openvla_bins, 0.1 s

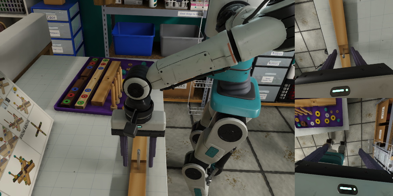R 155 -456 1049, -3 82 57, 30 -54 79, 128. L -26 177 659, -3 82 58, -100 -4 0, 59. Base. Camera 568, 3 -82 -57

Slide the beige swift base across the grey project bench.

128 128 128 128 128 128 255 128 133 132 128 128 128 117 128 128 128
